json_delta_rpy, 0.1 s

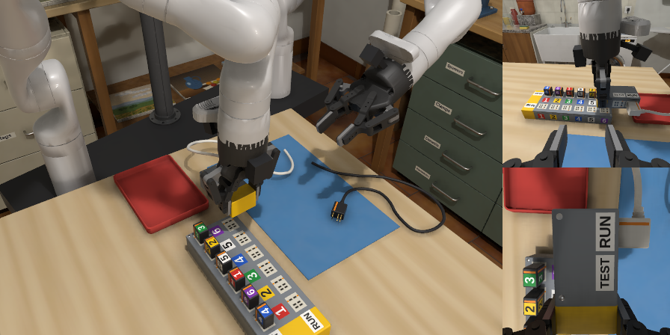R 499 -209 115, -9 1 -100, 12 99 0, 49. L 551 -32 196, -7 -92 -38, -100 8 -1, 40. Camera 920 -578 653, -56 52 -65, 68 73 0

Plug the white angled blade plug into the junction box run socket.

{"right": {"position": {"x": -21.9, "y": -8.2, "z": -0.4}, "rotation": {"roll": 0.2, "pitch": 0.1, "yaw": -0.5}, "grip": 0.46}}
